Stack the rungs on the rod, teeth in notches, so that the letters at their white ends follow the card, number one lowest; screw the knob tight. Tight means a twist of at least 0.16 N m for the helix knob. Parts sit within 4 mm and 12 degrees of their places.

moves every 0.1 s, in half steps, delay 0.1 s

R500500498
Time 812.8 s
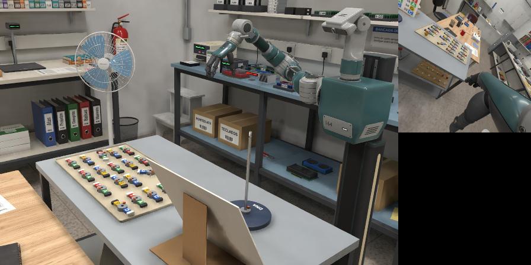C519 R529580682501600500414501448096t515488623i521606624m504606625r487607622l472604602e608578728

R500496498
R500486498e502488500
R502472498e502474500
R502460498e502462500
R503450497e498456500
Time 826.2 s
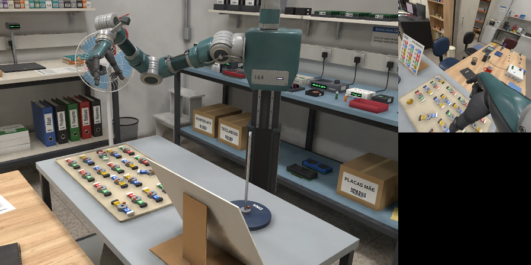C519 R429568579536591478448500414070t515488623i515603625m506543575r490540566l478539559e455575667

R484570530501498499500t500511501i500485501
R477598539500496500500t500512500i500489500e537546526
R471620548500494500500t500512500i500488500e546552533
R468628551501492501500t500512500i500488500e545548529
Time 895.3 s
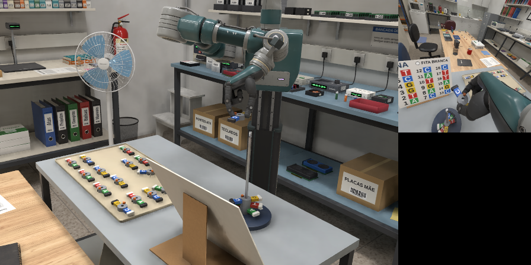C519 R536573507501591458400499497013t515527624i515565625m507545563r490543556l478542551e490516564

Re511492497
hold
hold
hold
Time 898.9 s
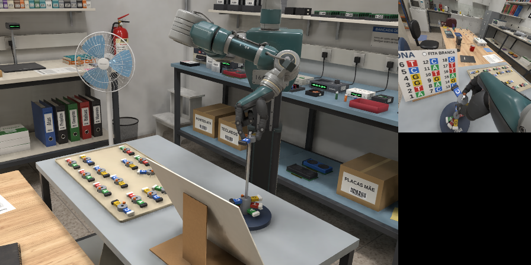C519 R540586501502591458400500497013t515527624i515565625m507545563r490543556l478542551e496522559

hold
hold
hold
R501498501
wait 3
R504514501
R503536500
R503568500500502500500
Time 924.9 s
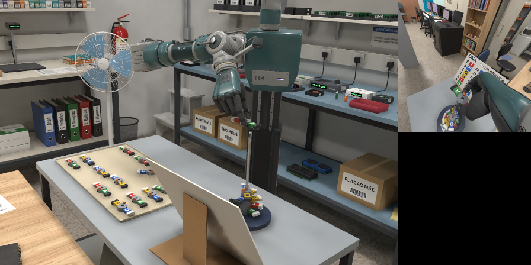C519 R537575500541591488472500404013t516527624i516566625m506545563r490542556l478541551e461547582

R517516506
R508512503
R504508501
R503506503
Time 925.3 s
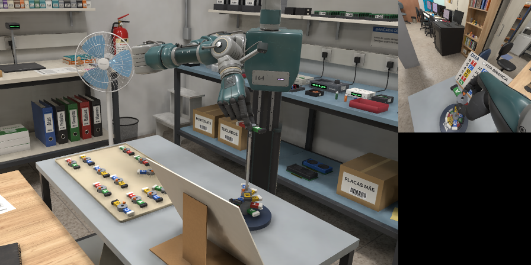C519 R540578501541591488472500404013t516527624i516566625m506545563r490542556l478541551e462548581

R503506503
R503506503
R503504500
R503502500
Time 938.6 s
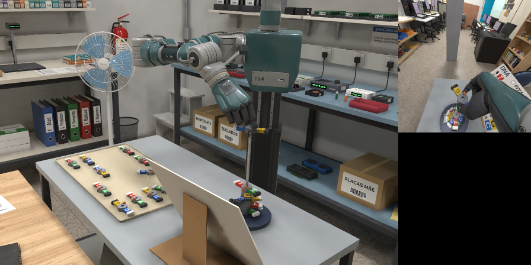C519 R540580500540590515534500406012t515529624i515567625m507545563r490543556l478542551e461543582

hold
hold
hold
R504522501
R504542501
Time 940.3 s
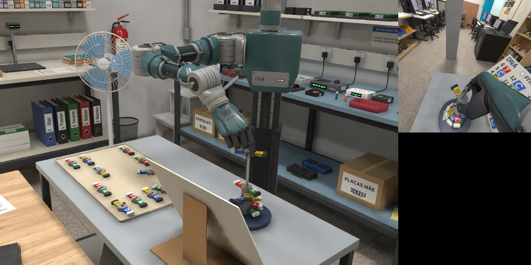C519 R540602501540591514533500405013t515528624i515567625m507545563r490543556l478542551e461554582

R501586501499502501500
R503556500
R501532501
R501520501
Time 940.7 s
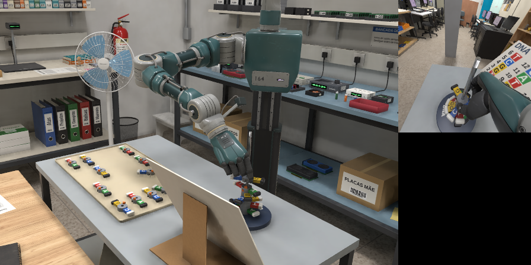C519 R540617501540591513532500405013t515528624i515566625m507545563r490543556l478542551e463559582

R503512500
R503508500t500510498i501491498
R501504501t500503499i500497499
Rt500499500i500501500
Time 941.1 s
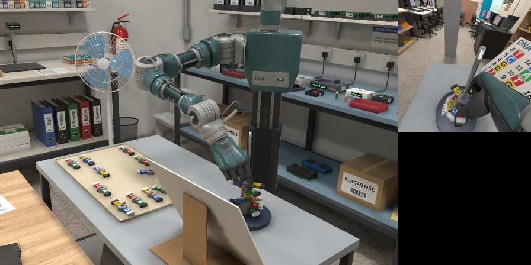C519 R540620501540591513532500405013t516527625i515566625m507545563r490543556l478542551e463560582

Ri500502500
Rt499499500i500502500
Rt500498500i500502500
Rt500493500i500505500m500500502r500499501l500499501
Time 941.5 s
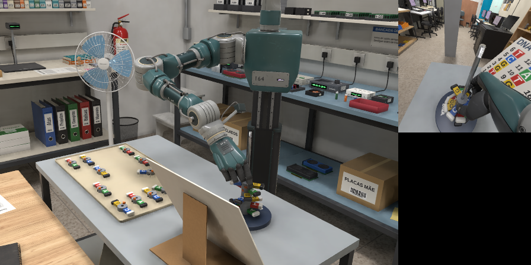C519 R540620500540591513532500405016t516526625i515569625m507545563r490543556l478542551e463560582

Rt500494500m500499506r500499502
Rr500498506l501498505
Rm500500506r500499504l501499504
Rm500500505r500499507
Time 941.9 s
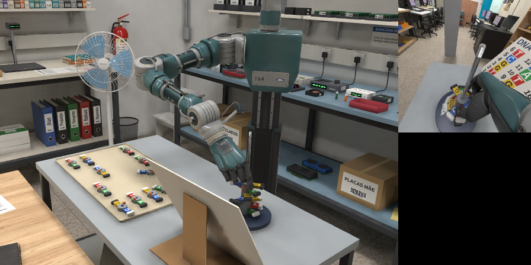C519 R540620500540591513532500405024t515520625i515573625m507544569r490541560l478540554e463560582

Rm500500504r500499505l501499503
Rm500500503r500499503
Rr500500502l500499502
Rr500500501l500500502
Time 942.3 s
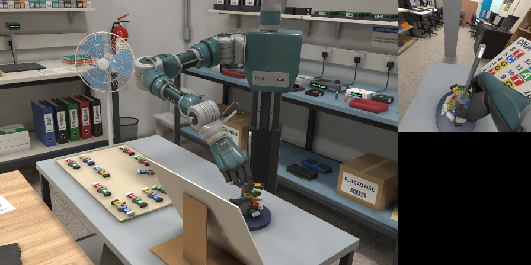C519 R540620500540591513532500405024t515519625i515573625m507544574r490540566l479538558e463560582

hold
R500490500
R493476499
R472462494
R439454487
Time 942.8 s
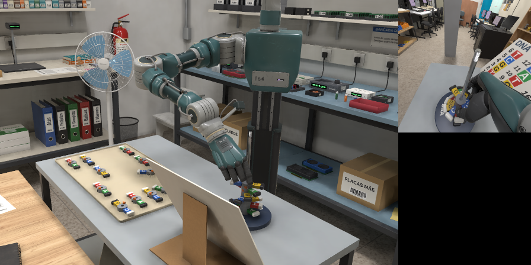C519 R537616500540591513532500405024t515519625i515574625m507544574r490540566l479539559e462559583

R411462498
R395486524500502500500e460494556
R392512558500506500500e450498580
R392526581500510500500e447500600
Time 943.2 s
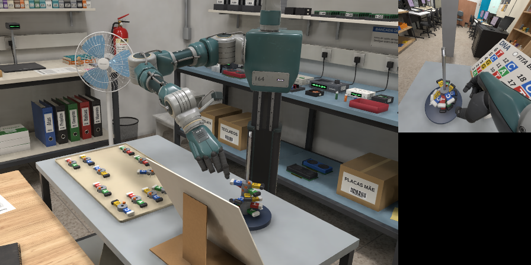C519 R517613503540591512530500405024t515519625i515574625m507544574r490540566l479539559e454557594

R393534594500514500500
R392538595500516500500
R393540594500516500500
R396540591503516500500
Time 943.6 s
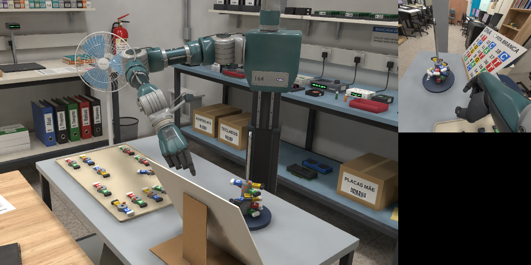C519 R495620522541591508519499402024t515519625i515574625m507544574r490540566l479539559e445557618

R412548578503512500500
R436562557500508500500
R464564532
R486548514
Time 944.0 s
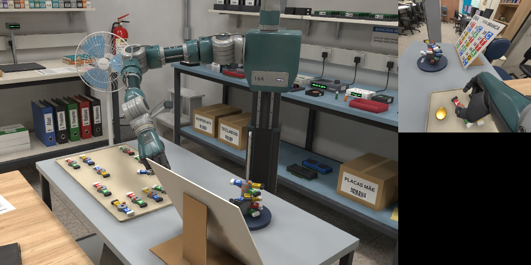C519 R481632534542590505513500401024t515519625i515574625m507544574r490540566l479539559e444558630

R499524504501500501500
R504510501
hold
hold
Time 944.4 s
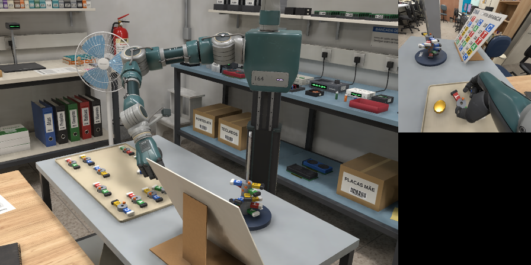C519 R481635534542591506513500401024t515519625i515574625m507544574r490540566l479539559e444559629

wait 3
R501496501
hold
hold
R504498501
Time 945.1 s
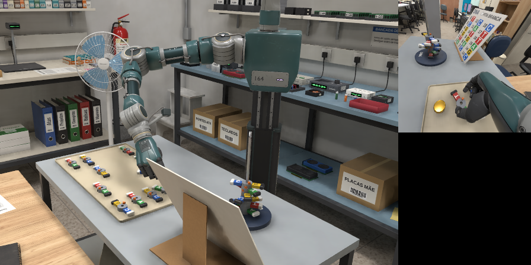C519 R481635534542591506513500401024t515519625i515574625m507544574r490540566l479539559e444559629

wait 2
R501508501t500503499i500499500
R500520500500498500500t500507499i501495500m500500499r500500499l500501499e502504490
R500534500t499501500i500499500m499500500r499500500l500501500
R501538499500498500500t500505499i500496499m500500499r500500499
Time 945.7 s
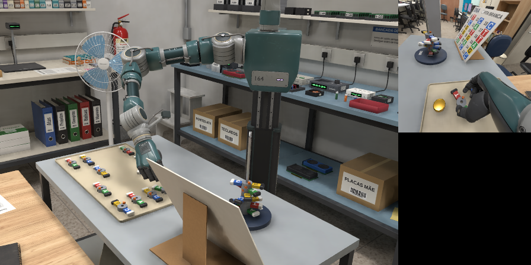C519 R480638534542591506514500401019t515524624i516571625m506544574r490540566l479539559e444560628

R504534501t500498500i500501500m500500501r500500501l500500501
R503518500t500501501i500499501
Rt500502501i500498501
Rt500504500i500496500
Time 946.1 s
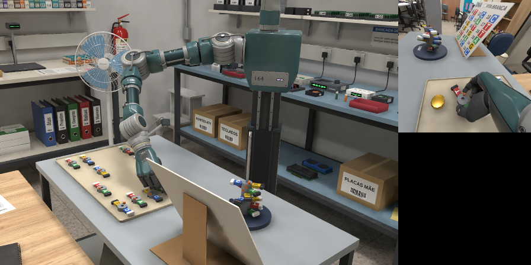C519 R480643534542591506514500401017t515524625i516570626m506543574r490540567l478539560e445562626

R503498503t500505500i500494500r500500499
Rt500501500i500498500
Rt500506499i500494499m500500499l501500499
Rt501511497i501490497m500500497r500500497l501500497
Rt501513496i502488496
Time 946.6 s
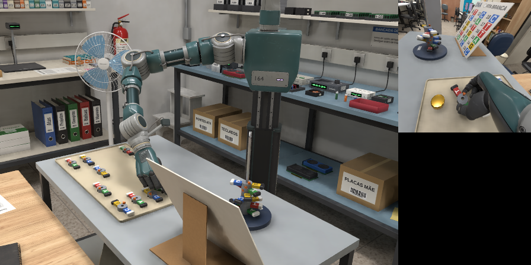C519 R480643534542591506514500401013t515527625i515567626m506544574r490540566l479539559e445562626

R504496501m500500497r500500497l501500497
R504482501t501513497i502487497m500500497r500500497l501500498
R506460500i501487497m500500497l500500498
R513426493500496500500m500500497r500500497l500500498
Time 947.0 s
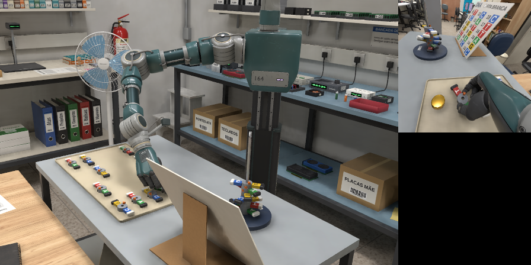C519 R480641534542591506514500401012t515528624i516566625m507544570r490540562l479540555e444561627

R527396485500490500500
R548382469500480500500m500500497r500501497l500501498
R568384458500468500500e503482452
R581390448500460500500m500500497r500501498l500501498e511488422
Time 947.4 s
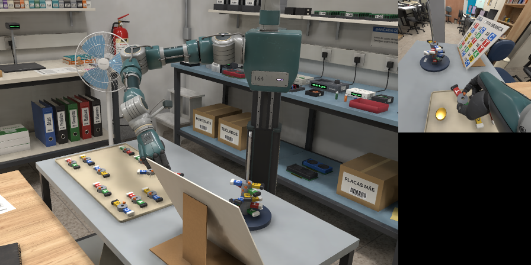C519 R486622530541591510524500403012t515528624i515566625m507544566r490540558l479540553e444556624

R584392446500456500500e518488407
R587392446500454500500e527486396
R587390449500452500500m500501499r499501499l500501499e535478390
R587390449500452500500
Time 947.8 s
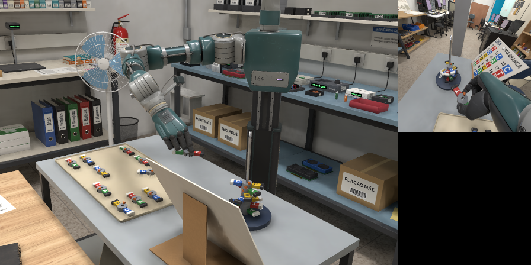C519 R502600519536591522552500414012t515528624i515566625m507544564r490541557l478541552e449553604

R587394449500454500500
R593402443500456500500r500502499
R601416440501462499500
R607440437501472499500
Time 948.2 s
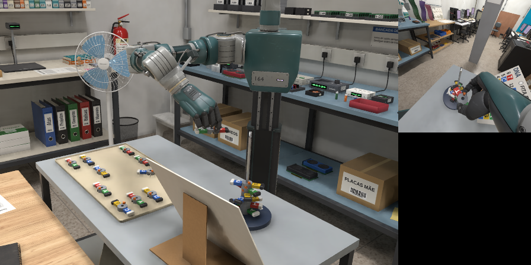C519 R519580508527591532576500435013t515528624i515566625m507545563r490543556l478542551e462547580

R602464439500482500500
R581484451
R555496468e548484464
R528502486
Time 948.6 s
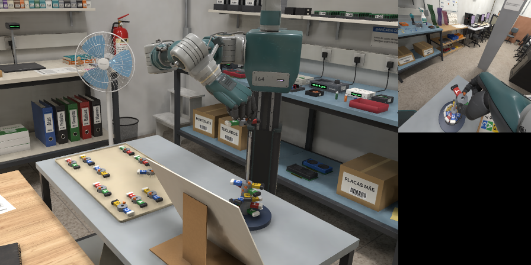C519 R537574496523590536583501444013t515528624i515566625m507545563r490543556l478542551e477544566

R513500496
R506500500
hold
hold
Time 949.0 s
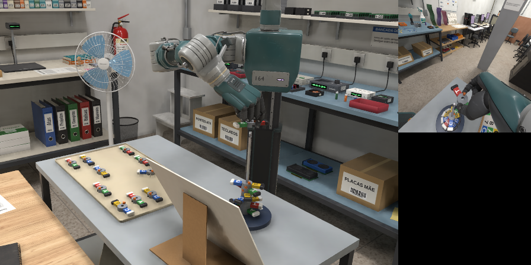C519 R539574495524591535583500444013t515528624i515566625m507545563r490543556l478542551e478543565

hold
hold
hold
hold
R503500503
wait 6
R503502509
R503506514
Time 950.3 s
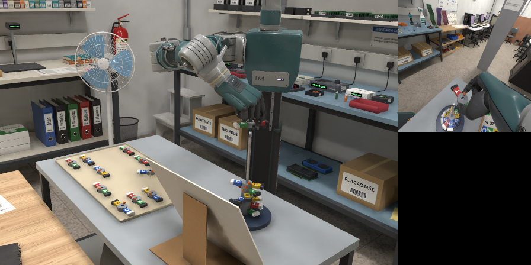C519 R539574495524591535583500444013t515528624i515566625m507545563r490543556l478542551e478543566

R504510521
R504512524
R504514521
R503514514
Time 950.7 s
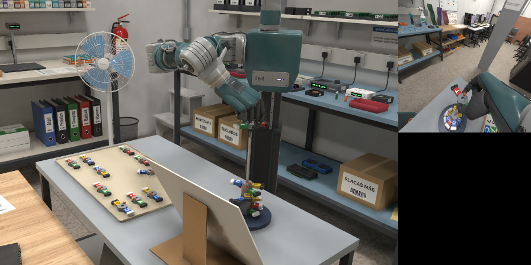C519 R540577499524591535583500444013t515528624i515566625m507545563r490543556l478542551e474545568

R504512507
R504510504
R503508503
R503506503
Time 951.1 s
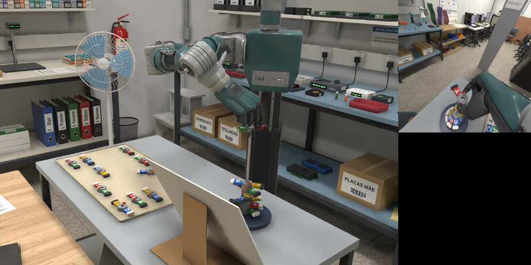C519 R540579500524591535583500444013t515528624i515566625m507545563r490543556l478542551e474546569

R503506503
hold
R501502501
hold
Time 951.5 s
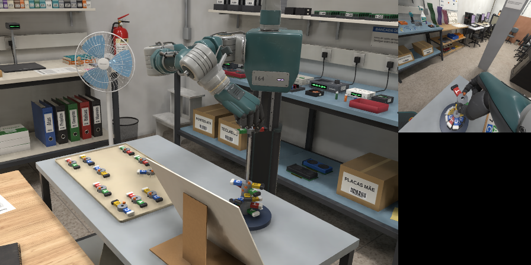C519 R540580500524591535583500444013t515528624i515566625m507545563r490543556l478542551e474547569

hold
R503500503
hold
R503512503
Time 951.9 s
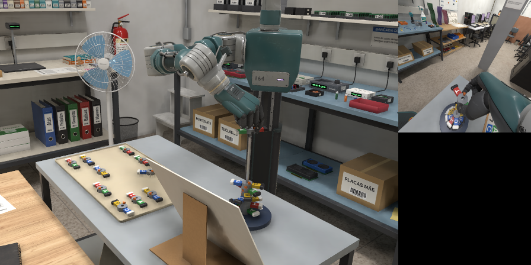C519 R540580500524591535583500444013t515528624i515566625m507545563r490543556l478542551e474547569

R503534503
R503540503
R503524500
hold
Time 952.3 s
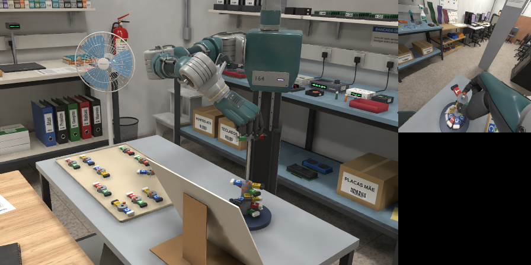C519 R540586500524590535583500444013t515528624i515566625m507545563r490543556l478542551e474550569

hold
R503498503
R503502503
R501514501
R501534501
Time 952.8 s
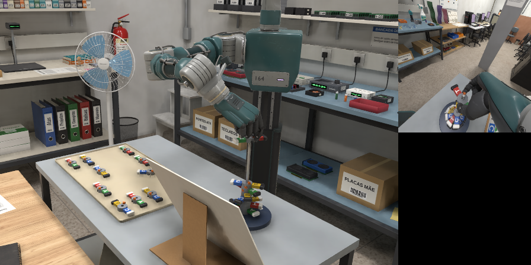C519 R540587500524591535583500444013t515528624i515566625m507545563r490543556l478542551e474551569

R501564501t500513496e503528500
R501592501e503536503
R501604501
R501600501
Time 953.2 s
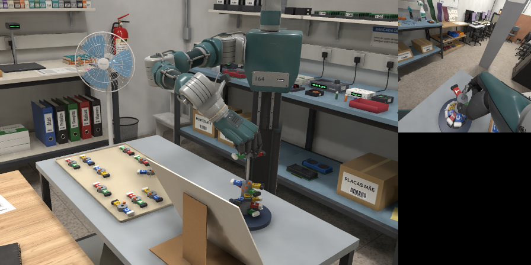C519 R540603500524590535583500444012t515528624i515567625m507545563r490543556l478542551e474558570

R501576501
R501548501499502501500
R503526500
R501516501
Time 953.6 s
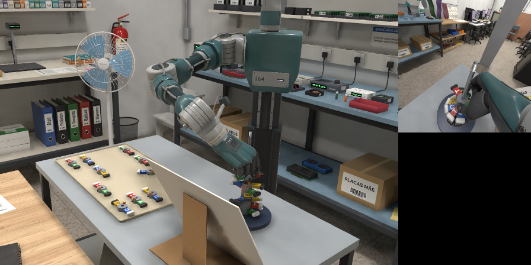C519 R540615500524591535582500443012t515528624i515567626m507545563r490543556l478542551e475564570

R501512501
R501508501t500509498i502490497
Rt500503499i501496499
Rt500499500i500501500
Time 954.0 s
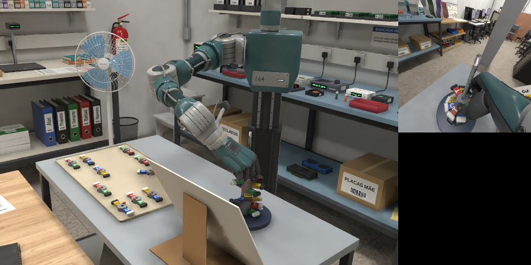C519 R540617500524591535582500443013t515528624i516567625m507545563r490543556l478542551e476565570

Rt500499500i499501500
Rt500498500i500502500
Rt500498500i500502500
Rt500495500i500505500m500500502r500499501l500499501
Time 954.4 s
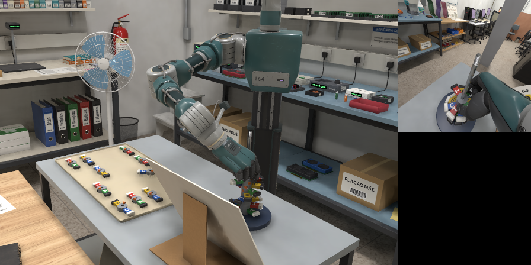C519 R539617500524591535582500443017t515526624i516570626m507545563r490543556l478542551e475565570

Rt500495500m500499505r500499502
Rt500496500m500498507r500498506l501498505
Rm500499507r500499504l501499503
Rm500500505r500499507l501499506
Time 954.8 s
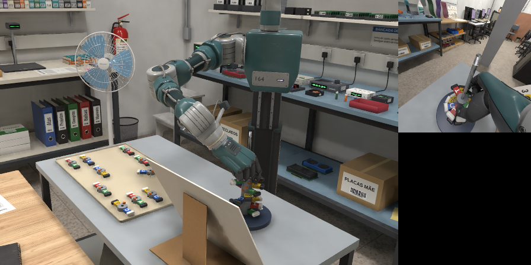C519 R540617500524591535582500443023t515521624i515574626m507543571r490541561l478540555e475565570

Rt500499500m500501503r500499505
Rr500499503
Rm500500501r500500502l500500502
Rr500500501
hold
R501492499
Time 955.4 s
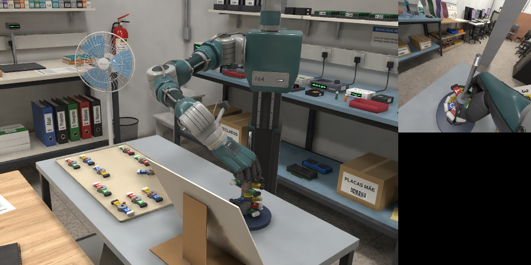C519 R540617500524591535582500443024t515520624i515574626m507543574r490540566l479539560e475565570

R497480494
R486466480
R469456460
R451458456
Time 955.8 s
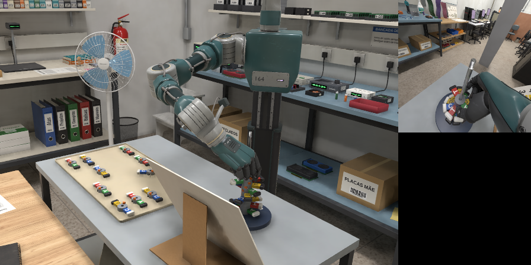C519 R537612497524591535582500443024t515520624i515574626m507543574r490540566l479539560e477562568

R434476472500502500500e510482487
R419498503500516500500e463492528
R412512533500540500500e414500573
R419520549500558500500
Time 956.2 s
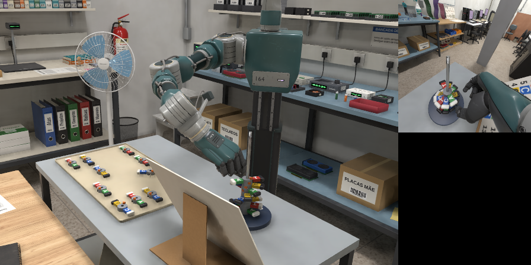C519 R524609493526591533578500437024t515520624i515574626m507543574r490540566l479539560e471560573

R433518549500568500500
R449516539500570500500
R457516534499570501500
R459514532499570501500
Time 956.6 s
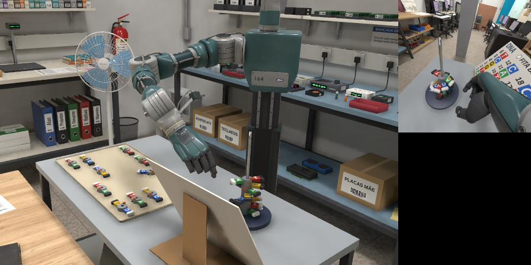C519 R510613501538591518542500409024t515520624i515574626m507543574r490540566l479539560e454559594

R457512534500570500500e460464573
R457512534501568499500e470476563
R460512534500568500500e478500558
R461514532500568500500
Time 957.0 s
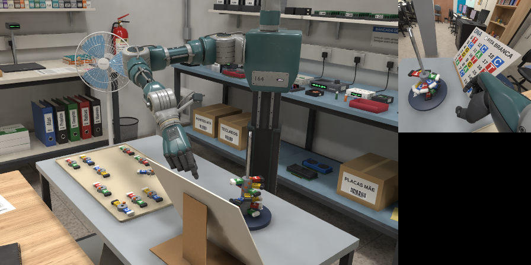C519 R502615507542591499496500400024t515520624i515574626m507543574r490540566l479539560e448555607

R459512532499570499500
R459512532499570499500
R460512534499572501500
R460512531499572501500
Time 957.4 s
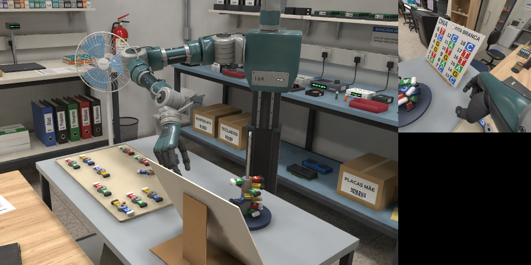C519 R493618513537590479451501413024t515520624i515574626m507543574r490540566l479539560e446558615

R460512531500572500500
R460514531500572500500
R461514532500572500500e507514482
R460516534500572500500
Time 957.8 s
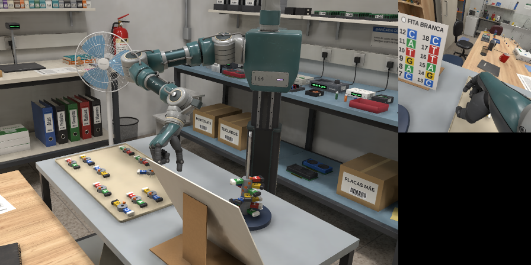C519 R484621518523590464415500447024t515520624i515574626m507543574r490540566l479539560e447562615

R453522538501570501500
R449536539503564500500
R456554532501546501500
R469562522501528501500
